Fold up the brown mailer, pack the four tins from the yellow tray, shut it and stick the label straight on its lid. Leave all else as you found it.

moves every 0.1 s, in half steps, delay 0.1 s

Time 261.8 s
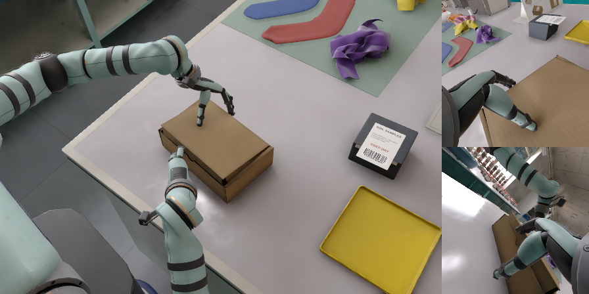C555 R465711377498591542493458590081t513490603i518589604m501594605e476722278 L486710419508586450420476446081t513509604i518413605m504410605e390676429

R491458492 L496508496511500483500t498496501
R501460501 L497508497509500484500
R504470504m500499501 L497506497507500490500t498498500
R501486501
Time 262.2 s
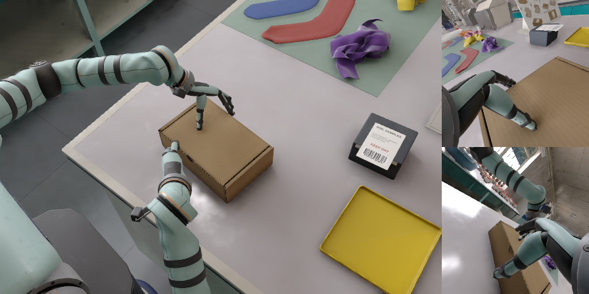C555 R464703376497591542493458590081t513490603i518589604m503590605e477721282 L486712418519588456417490444081t513508604i518413605m504410605e385682429

Lt498499500
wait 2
Lt498500499
L499498499
R503496497500502500500 L493472504503502497500
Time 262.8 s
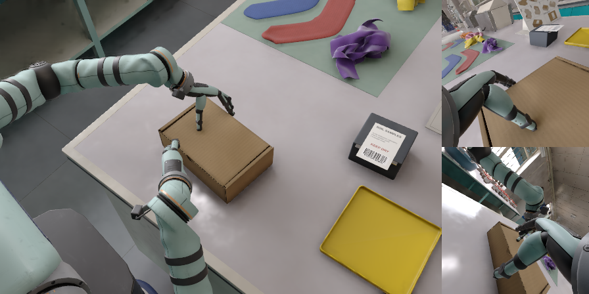C555 R464702377497591542493458590081t513490603i518589604m503590606e478720284 L486712418519588456417490444081t513508604i518413605m504410605e384683428

R511494494 L488438510506506497500t498500499
R531488488497502500500 L471432514511512497500t501502500
R553484481494502500500 L451446517520518494500
R569482477493504499500 L438462519524522492500
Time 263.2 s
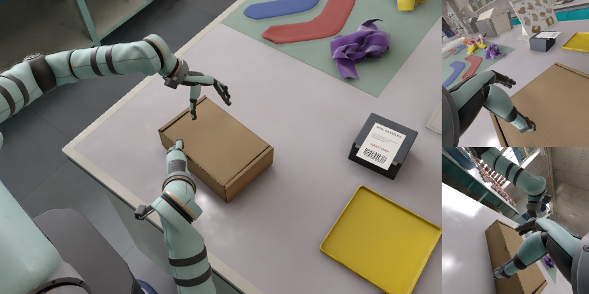C555 R468701375498591541494459591081t513490603i518589604m503590606e481719283 L483702421519590460415495448081t511509603i518413605m504410605e381677432

R577480473492504500500e549468480 L430470519525526491500
R583478473492504500500e547464479 L423476521528528491500
R587476472490506499500e550460476 L420480521531530491500
R588476470490506499500e547458476 L420482521529530489500
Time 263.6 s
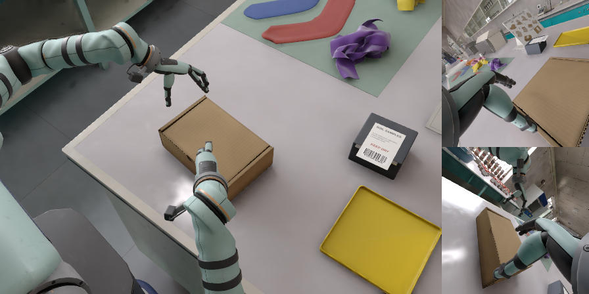C555 R485697370499593536497464593081t513490603i518589604m503590606e492712278 L468696426520595476407510465081t512510603i518413605m504410605e365674435

R590476469490504499500e542460476 L419482522528530491500
R588476470490504499500e538460480 L419482522529530492500
R584478472492506500500 L421482520529530492500
R557484480 L447486513520520494500
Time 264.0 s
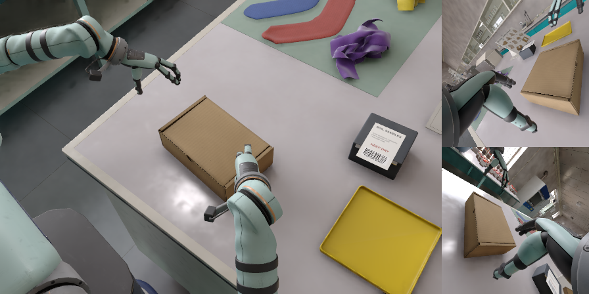C555 R505692364500596529500471596081t513490603i518589604m503590606e501703272 L450692431524597493403523491081t512510603i518413605m504410605e345671434

R520492491497502497500 L480494503507508498500
R503498497 L497498500
L500498500
hold
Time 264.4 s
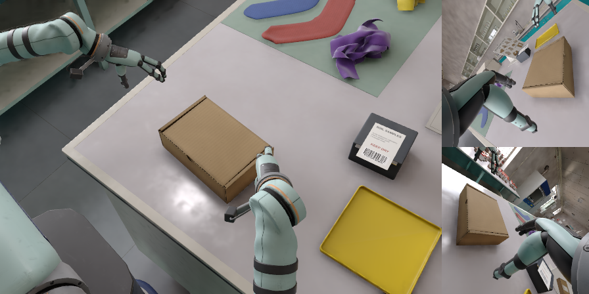C555 R513691361501597526502474597081t513490603i518589604m503590606e504699270 L443691433526597500403526502081t512510603i518413605m504410605e338669433

hold
hold
hold
hold
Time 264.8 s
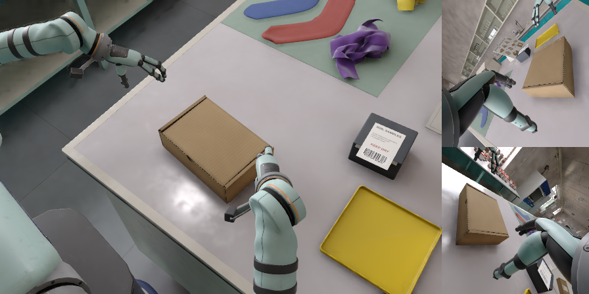C555 R513691361501597526502474597081t513490603i518589604m503590606e504699270 L443691433526597500403526502081t512510603i518413605m504410605e338669433

hold
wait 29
R540504504517512497500t500507502i500495501m500498500
R581512507534526490500t500514502i500489501m500492500
R595518507536530487500t500517501i500486501m500488500e440564518
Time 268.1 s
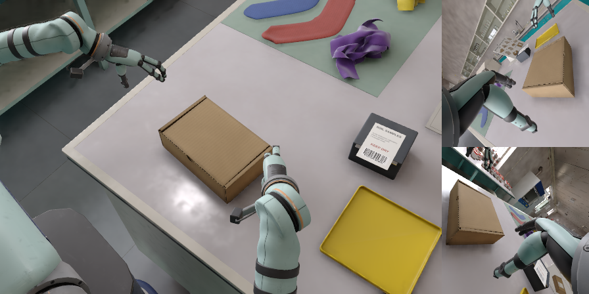C555 R519692362504594534507466594081t513493604i518586605m503588606e502701271 L443691433526597500403526502081t512510603i518413605m504410605e338669433

R598518507536532487500i500488500m500489500e441556527
R596518508536534487500t500510500i500489500m500489500e446546531
R594518508536532485500t500512500i500489500m500488500e452538537
R594520508536532485500t500512500i500488500m500488500e458528542
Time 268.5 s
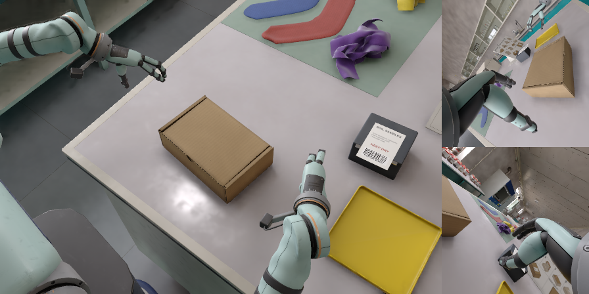C555 R541695365522580555524441577049t513510605i518569605m503574606e490713275 L443691433526597500403526502081t512510603i518413605m504410605e338669433

R594524511535532486500t500506500i500493500m500488500
R585530517535528486500t500503500i500494500m500494500
R574538523533522485500t500503500m500494500
R556546528526514486500t500504499i500496499m500499499e515490517
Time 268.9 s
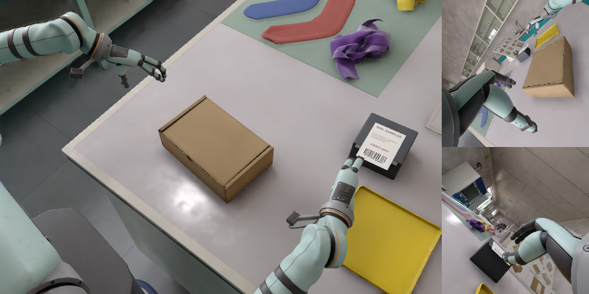C555 R561701370541561568530420553029t513519605i518559606m503561606e484717283 L443691433526597500403526502081t512510603i518413605m504410605e338669433

R545554528519510488500t500501500i500499500m500497500e504492542
R532548524514508491500
R513524515508506494500t500499500
hold
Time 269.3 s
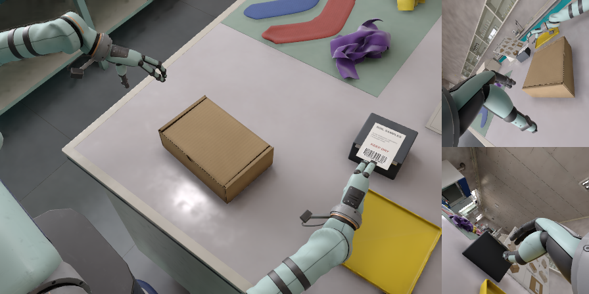C555 R571711376549548573527412539025t513520605i518558605m503558606e485715291 L443691433526597500403526502081t512510603i518413605m504410605e338669433

hold
hold
hold
hold
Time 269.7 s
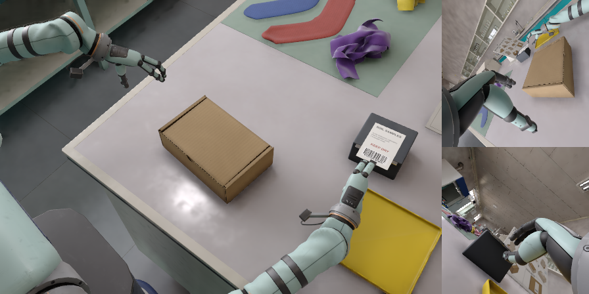C555 R571711376550547573526412539025t513520604i518558606m503558606e484715294 L443691433526597500403526502081t512510603i518413605m504410605e338669433

R500496497
hold
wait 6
R515498519
R528500540
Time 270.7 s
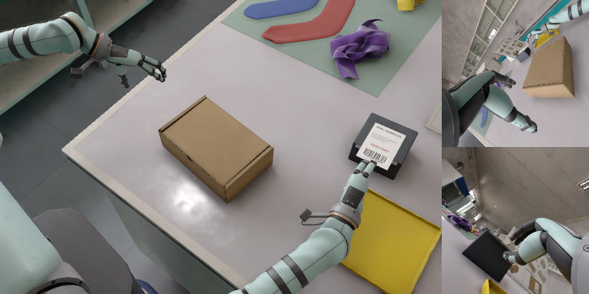C555 R571711376550547573526412539025t513520604i518558606m503558606e484715294 L443691434526597500403526502081t512510603i518413605m504410605e338669433

R525500540
R517498529499500501500
R507496512
hold
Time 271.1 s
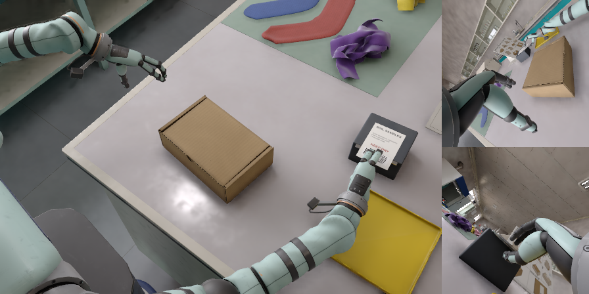C555 R576712384550547573527412539025t513520604i518558606m503558606e488709304 L443691434526597500403526502081t512510603i518413605m504410605e338669433

hold
R500496497
hold
hold
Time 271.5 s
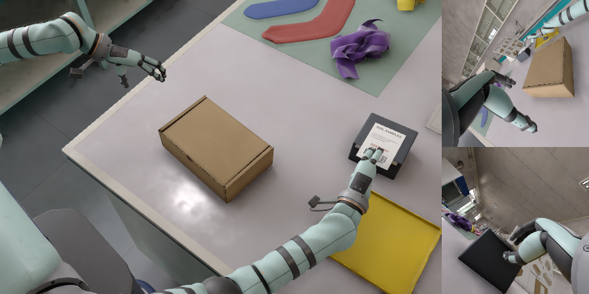C555 R577712385550547573527412539025t513520604i518558606m503558606e488708305 L443691433526597500403526502081t512510603i518413605m504410605e338669433

hold
Rt500504500i500494500m500494500
hold
Rt500504500i500494499m500494499
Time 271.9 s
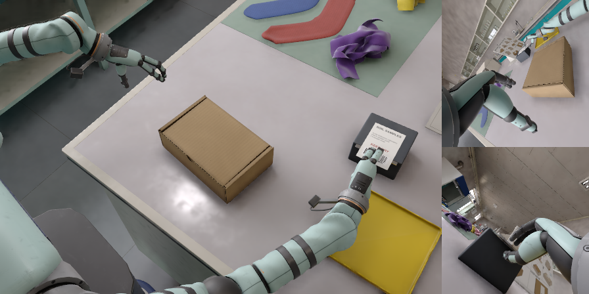C555 R577712385550547573527412539021t513522604i518555606m503555606e488708305 L443691433526597500403526502081t512510603i518413605m504410605e338669433

Rt500504500i500494499m500494499
Ri500495500m500494500
Rt499504500
Rt499504500i500496500m500495500
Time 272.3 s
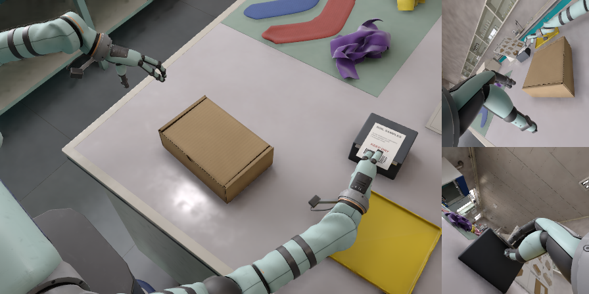C555 R577712385550547573527412539009t513526604i518548605m503548605e488708305 L443691434526597500403526502081t512510603i518413605m504410605e338669433

Rt500504500i500495500m500500499
Rt500504500i500497500m500501499
Rt500504500i500500499
Rt500504500
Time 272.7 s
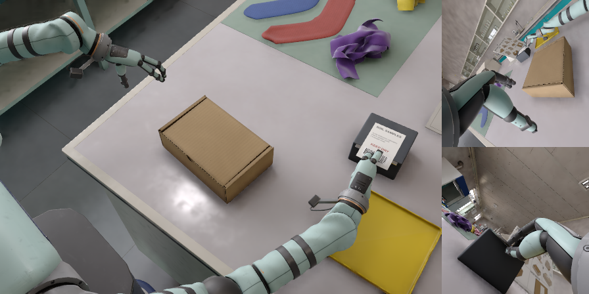C555 R577712385550547573527412539003t513531604i518546606m503547605e489708305 L443691433526597500403526502081t512510603i518413605m504410605e338669433

Rt500505500
Rt500503500
Rt500505498i499495499m500498500
Rt501509496i499492498m500496499
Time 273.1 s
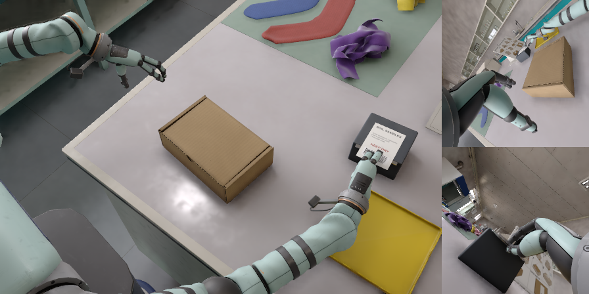C555 R577712385550547573527412539002t513534605i518548605m503548605e488708305 L443691433526597500403526502081t512510603i518413605m504410605e338669433

Rt501511495i499490496m501495498
hold
hold
Rm500496498
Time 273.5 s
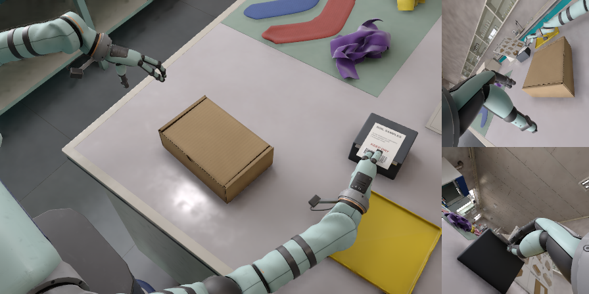C555 R577712385550547573527412539000t513536603i518546605m504547605e489708305 L443691433526597500403526502081t512510603i518413605m504410605e338669433

hold
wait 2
R491492486
R484484474
R475466460
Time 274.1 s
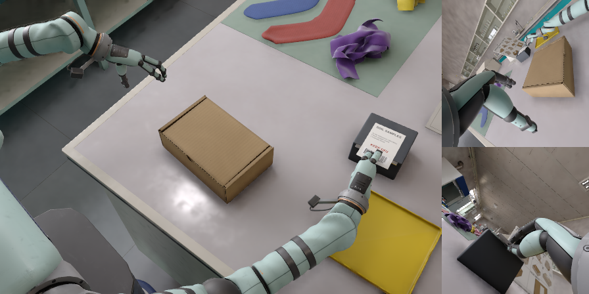C555 R576711384550547572527412539000t513536603i518546605m504547604e488709304 L443691434526597499403526502081t512510603i518413605m504410605e338669433

R472446457503500500500
R476436464504500498500
R481432474506498497500
R484428482506498497500
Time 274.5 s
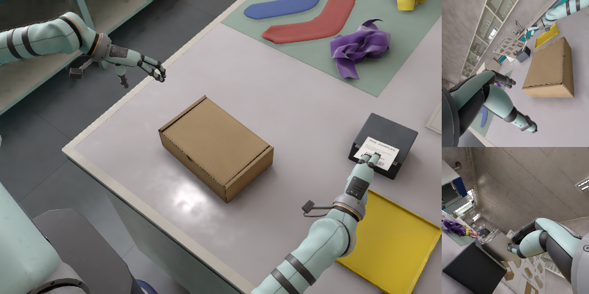C555 R571700375551546573527411537000t512537603i518545604m504546604e489713289 L443690433526597500403526502081t512510603i518413605m504410605e338669433

R488428489506500497500
R493454493504500496500
R496482496
hold
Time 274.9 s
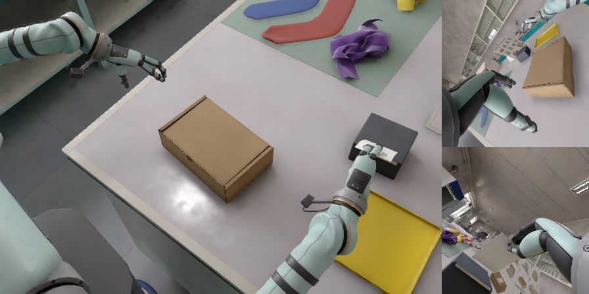C555 R569689374552543574524410535000t512537603i518545604m504546604e491713285 L443691434526597500403526502081t512510603i518413605m504410605e338669433

hold
R499496499
hold
Rt502508497m500496498
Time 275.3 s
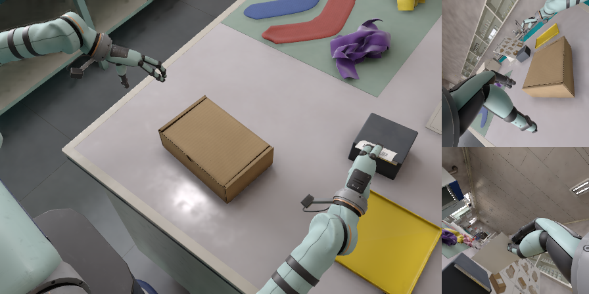C555 R569688374552542574524409535000t512537603i518545604m504546604e491712285 L443691433526597500403526502081t512510603i518413605m504410605e338669433

hold
hold
hold
Lt501500500i500498499
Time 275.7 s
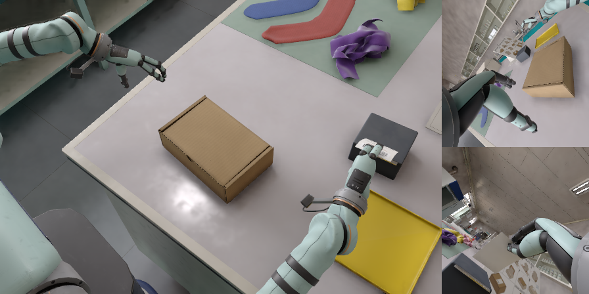C555 R569688374552542574524409535000t513537603i518545604m504546604e491712285 L443691433526597500403526502081t512510603i518413605m504410605e338669433

Lt509496502i501492497m500497500
Lt534473500i505480490m500485497
Lt547444487i508471480m500471489
Lt535429472i509474479m501465480
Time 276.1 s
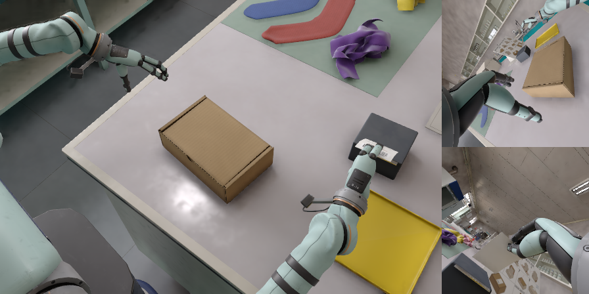C555 R569688374552542574524409535000t513537603i518545604m504546604e491712285 L443691433526597500403526502081t535496605i521400599m504400604e338669433

Lt513442471m501476482
Lt497467481i504491489m501487487
Lt495486492
Lt496494496
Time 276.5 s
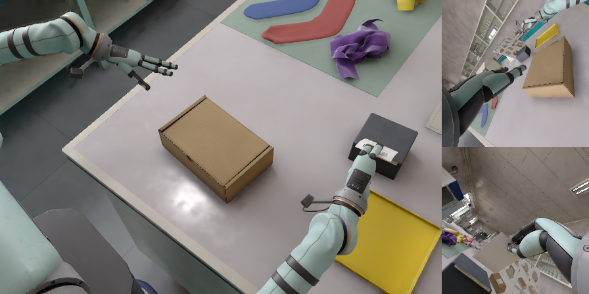C555 R569688374552542574524409535000t513537603i518545604m504546604e491712285 L443691433526597500403526502043t561431575i528380582m505370585e338669433

Re508494494
Re527482468
Re539470452
Re535470459
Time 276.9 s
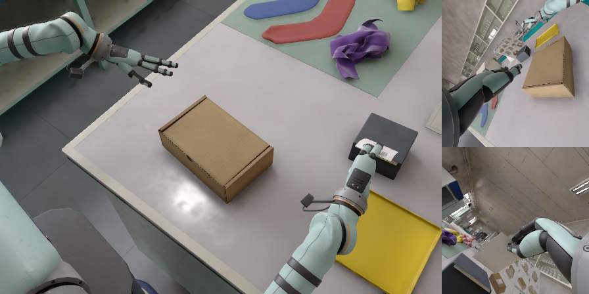C555 R569688374552542574524409535000t513537603i518545604m504546604e493711282 L443691434526597500403526502040t558427573i529380582m505368582e338669433

Re526474472
hold
Re514486488
hold
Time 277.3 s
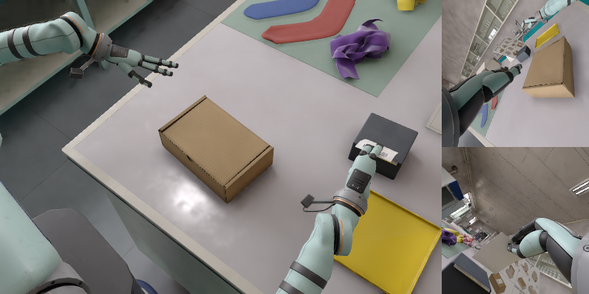C555 R569688374552542574524409535000t513537603i518545604m504546604e498706276 L443691433526597500403526502040t558427573i529380582m505368582e338669433

hold
Re511490494
hold
Rt501507497
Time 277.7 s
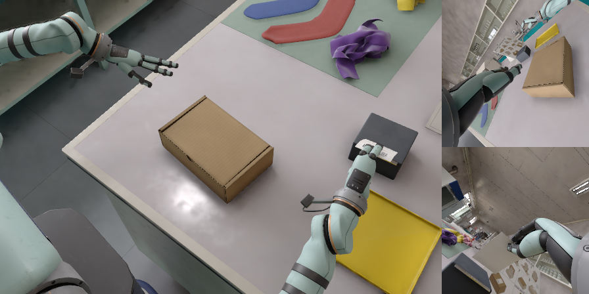C555 R569688374552542574524409535000t513537603i518545604m504546604e500705274 L443691433526597500403526502040t558427573i529380582m505368582e338669433

Re507490496
hold
R486496500e503496494 L501500499500502500500
R445496512501502501500 L508506500502510504500
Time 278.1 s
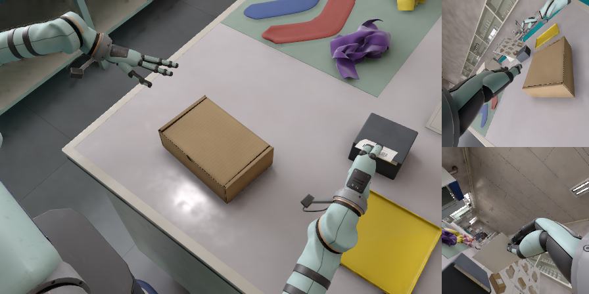C555 R569688374552542574524409535000t513536603i517544604m504546604e501703273 L443691433526597500403526502040t558427573i529380582m505368582e338669433

R409494521501506501500 L517512502503518506500
R395492525500508500500 L520514502502520507500
R395492525500506500500 L520514502502520507500
R393494526500506500500e462534520 L521514501503520508500
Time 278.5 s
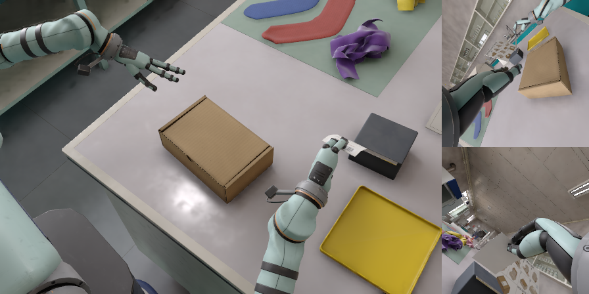C555 R549688378555542572526409533000t513536603i517544604m504546604e496708271 L447694434521598497403521515040t558427573i529380581m505368582e344671434

R395494525500506500500e458534527 L521514501504518507500
R395494525500506500500e449536534 L521514501503518506500
R396494526500506500500e442536542 L518514501502520507500
R396494526501506499500e436534545 L518514501503520508500
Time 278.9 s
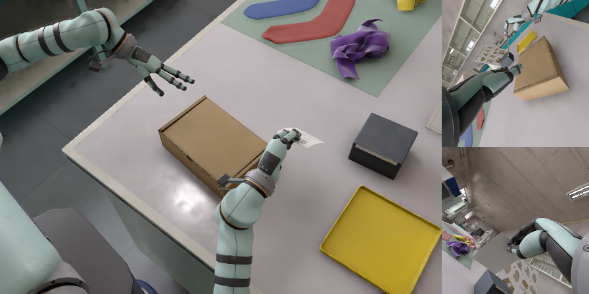C555 R526687384558543569528410532000t513536603i517544604m504546604e486716276 L452698435515599497406515530040t558427573i529380581m505368582e353673435

R395494525501506499500e434530545 L521514501504518507500
R396492523500506500500e438522546 L521512501503518506500
R398494525500506500500e460510542 L521514501502518507500
R399498526500506500500e483500542 L521512501503518508500
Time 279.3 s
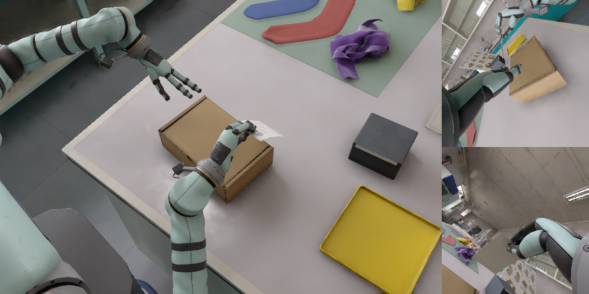C555 R503686389562542566530409530000t513536603i517544604m504546604e471723286 L456702436509600497411509544040t558427573i529380581m505368582e362674435

R410504526500506500500e496494540 L520512499504518507500
R433520525500504500500e493496531 L516510498503514506500
R455528521500502500500e485500522 L510506498502510504500
R478516509
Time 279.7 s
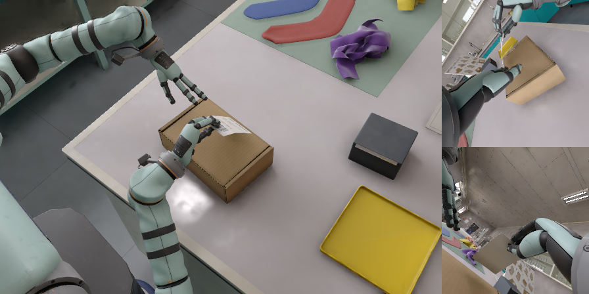C555 R485689395565542563531409529000t513536603i517544604m504546604e468723294 L460705436503600497417504555040t558427573i529380581m505368582e371674435

R494502500
L500496497
hold
hold
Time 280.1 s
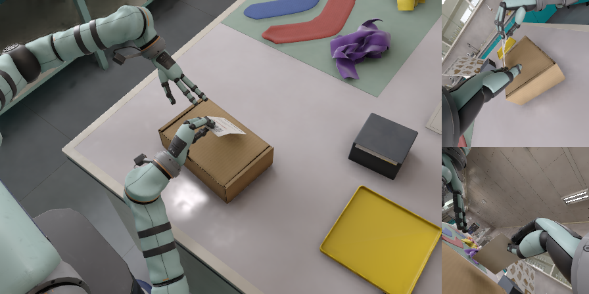C555 R483691396565542563531409529000t513536603i517544604m504546604e466723295 L461705436503600498417504556040t558427573i529380581m505368582e372674435

hold
R501498496 L503496497
hold
R501498496500502500500
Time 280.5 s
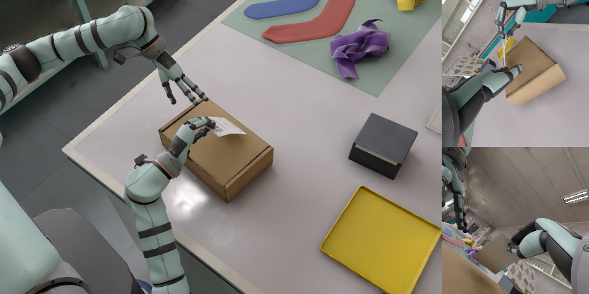C555 R484691396565542563531409529000t513536603i517544604m504546604e466723295 L461705436503600498417504556040t558427573i529380581m505368582e372674435

hold
hold
R501510501
R500524503499500499500 L503498494
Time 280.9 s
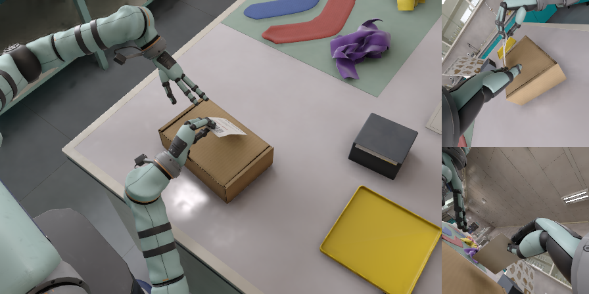C555 R484691396565542563531409529000t513536603i517544604m504546604e466723295 L461705436503600498417504556040t558427573i529380581m505368582e373674435

R497524497497500500500 L519502480501504501500
R494518492497500503500 L534504464501510501500
R493516490497500503500 L541504456501510501500
R493516490497500503500 L542506455503508500500
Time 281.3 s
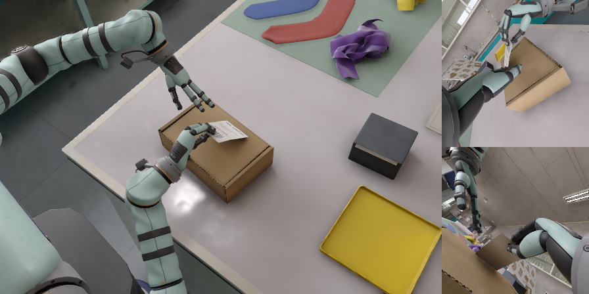C555 R483697396565544562532410531000t513536603i517544604m504546604e465724293 L466707431502600498420503560040t558427573i529380581m505368582e377674434

R493516490496500504500 L538508462503506500500
R493518490496500504500 L531512466
R494520492496500504500 L530512468
R494518495496500504500e498500496 L529514469
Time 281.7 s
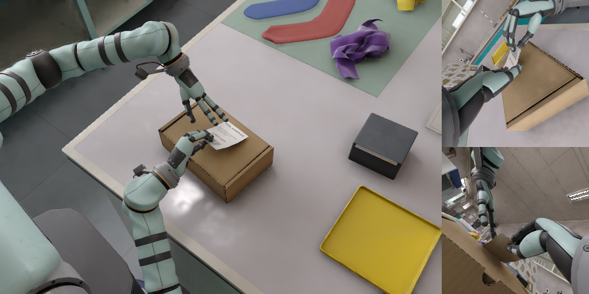C555 R482702394564548560534412533000t513536603i517544604m504546604e463725291 L475710423501600499422502563040t558427573i529380581m505368582e386676431

R496508496497500503500 L516522480
L504530493
L499528499
R499498499 L497522500
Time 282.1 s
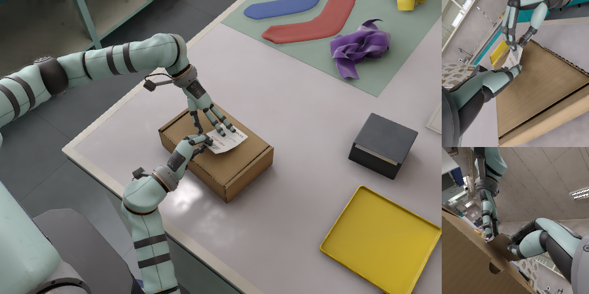C555 R481704394563550559536413535000t513536603i517544604m504546604e462725290 L478716420501600499422502563040t558427573i529380581m505368582e389679428

L497512497
Li500498498
L500504497m499503503
Lm499503504
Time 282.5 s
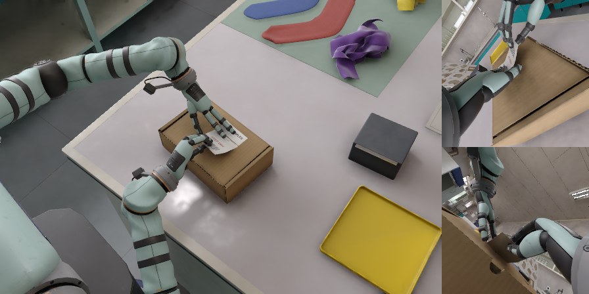C555 R481704394563550559536413535000t513536603i517544604m504545604e462725290 L478718420503600498422503562043t558427573i529377578m505366579e389680428

Rt501506498i500495498m500498499 Lm499504505
Rt500502500i500498500m500499500 Lm499504505
Rt500499500i500501500m500501500 Li500501500m499504505
Rt500499500i500501500 Lm500505505
